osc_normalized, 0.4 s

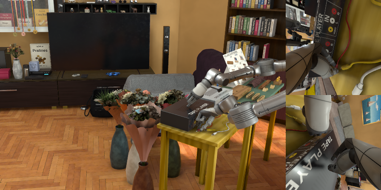R 796 118 113, 57 3 -82, -6 100 0, 7, tips 16 34 134, 17 67 136, 7 47 81, -11 43 72. L 679 198 16, 24 52 -82, -90 43 0, 0, tips 17 -39 134, 17 -61 136, 7 -47 72, -11 -45 64. Base. Camera 10 1738 795, 54 -77 -33, -82 -58 1

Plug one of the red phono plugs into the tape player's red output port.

[0.000, 0.000, 0.000, 0.000, 0.000, 0.000, 0.87, 0.000, 0.000, 0.000, 0.000, 0.000, 0.000, 0.000, 0.000, 0.000, 0.000, 0.000, 0.000, -0.005, 0.001, 0.062, 0.007, -0.012, 0.014, 1.00, 0.000, 0.007, 0.005, 0.001, -0.002, 0.007, 0.000, -0.007, -0.018, 0.000, -0.001, -0.008, 0.000, 0.000, 0.000]
